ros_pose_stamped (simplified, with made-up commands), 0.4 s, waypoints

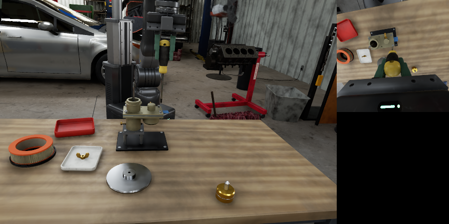R 402 -290 323, -1 0 -100, 73 68 0, 31. Base. Camera 862 -846 439, -56 73 -39, 77 63 7
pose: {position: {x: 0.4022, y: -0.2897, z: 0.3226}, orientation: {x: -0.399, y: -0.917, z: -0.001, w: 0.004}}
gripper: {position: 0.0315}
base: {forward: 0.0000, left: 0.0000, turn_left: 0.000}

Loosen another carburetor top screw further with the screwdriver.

pose: {position: {x: 0.4029, y: -0.2906, z: 0.2999}, orientation: {x: -0.402, y: -0.915, z: 0.003, w: 0.002}}
gripper: {position: 0.0218}
base: {forward: 0.0001, left: 0.0001, turn_left: 0.000}
